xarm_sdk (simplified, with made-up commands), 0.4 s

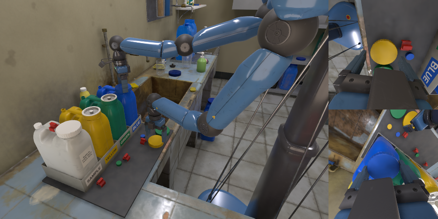R 697 -46 621, 0 1 -100, -73 69 0, 86. L 488 5 381, 0 0 -100, 99 -17 0, 94. Base. Camera 148 698 1039, 32 -78 -53, -93 -38 -1
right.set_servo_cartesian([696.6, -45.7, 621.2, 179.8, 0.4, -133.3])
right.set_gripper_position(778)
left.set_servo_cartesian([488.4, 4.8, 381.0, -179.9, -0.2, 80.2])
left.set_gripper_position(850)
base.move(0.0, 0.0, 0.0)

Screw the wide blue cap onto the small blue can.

right.set_servo_cartesian([697.3, -46.4, 621.5, 179.7, 0.5, -135.7])
right.set_gripper_position(850)
left.set_servo_cartesian([488.5, 4.5, 380.8, -179.9, -0.2, 80.2])
base.move(0.0, -0.1, 0.0)
